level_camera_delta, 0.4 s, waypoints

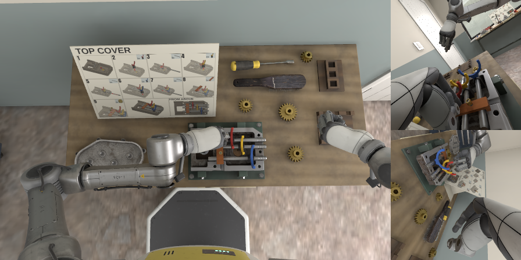R 385 857 189, 16 68 72, -98 2 20, 6, tips 16 35 134, 17 67 136, 7 47 80, -11 44 71. L 70 960 130, 33 94 8, -89 34 -31, 0, tips 22 -48 87, 18 -56 136, 6 -47 80, -11 -43 72. Base. Camera 1051, -1 98 18, 100 1 0

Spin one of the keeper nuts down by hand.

R500500500500500500501t500500500i499500500m500500500r500500500 L489501495500500500500t500500501i501504499m500500500r500500500 B500500500
